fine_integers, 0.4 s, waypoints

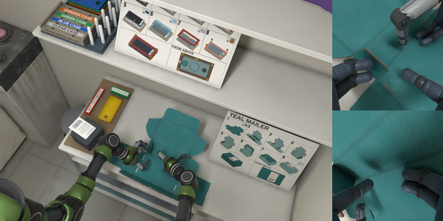R 582 -3 20, 30 39 -87, -33 -81 -48, 43, tips 0 -31 129, 12 30 130, -12 29 132. L 579 83 45, 57 -53 -62, -79 -56 -24, 44, tips 0 31 130, 12 -30 130, -12 -31 131. Base. Camera 100 -142 1407, 48 15 -87, 39 -92 5
58231,-324,2011,-26016,5601,-3063,4272,0,-3059,12933,1151,2971,13043,-1151,2874,13151,57871,8301,4452,23016,-13597,12584,4416,0,3104,12957,1151,-2980,13010,-1152,-3064,13108,0,0,0

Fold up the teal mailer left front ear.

57946,-206,813,-25641,5406,-3252,4818,0,-3147,12919,1151,3039,13026,-1151,3971,13538,57035,15045,5000,23246,-11561,11751,4353,0,3103,12907,1152,-3000,13009,-1152,-2948,13093,-25,66,2
